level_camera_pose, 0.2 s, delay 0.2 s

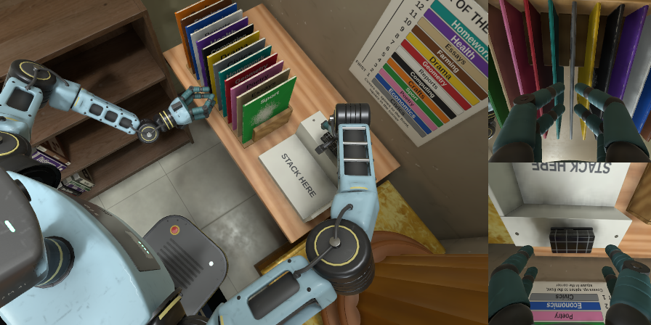R 306 758 321, 27 94 20, -59 0 81, 103, tips 19 -60 131, 19 59 131, -19 59 131, -19 -59 131. L -88 827 489, 83 0 55, -55 3 83, 13, tips 19 15 131, 19 -15 131, -19 -15 131, -19 15 131. Base. Camera 1724, 3 95 31, 100 -3 0
R577689330527594520441500581103t500500500i500500500m500500500r500500500 L478707372583500555445503583013t500500500i500500500m500500500r500500500 B500500500

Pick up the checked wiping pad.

R578700332527594520441500581103 L485706377579500561439503579003t500495500i500506500m500506500r500494500
